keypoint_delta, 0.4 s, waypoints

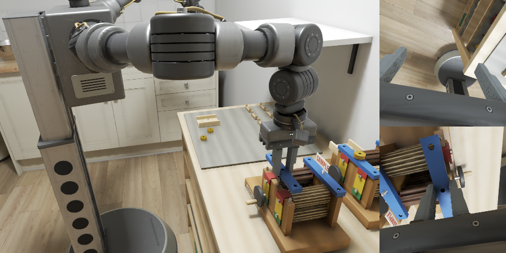R 200 407 549, 0 100 0, -98 0 -17, 22. L 19 355 1443, 0 100 0, 32 0 -95, 110. Base. Camera 575, -2 46 89, 100 5 0

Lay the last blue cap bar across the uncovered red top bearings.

R491501495480499496521499503 L500500500 B500500500
